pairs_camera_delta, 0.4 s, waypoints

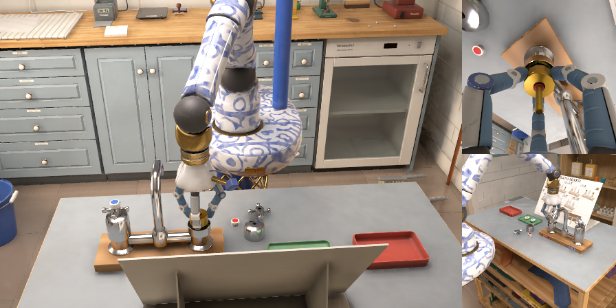R -72 139 1089, 2 87 50, -88 25 -40, 35, tips 0 -25 145, 22 13 146, -23 12 145. Base. Camera 1616, -1 -86 -51

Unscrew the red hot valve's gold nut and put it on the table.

position x=+0 y=-1 z=-1 rotation rx=-0.6 ry=-40.4 rz=-23.3 grip=-15 thumb thumb_x=+0 thumb_y=+12 thumb_z=-5 index index_x=-17 index_y=-11 index_z=-9 middle middle_x=+19 middle_y=-9 middle_z=-9 | base forward=+0 left=+0 turn_left=+0.0
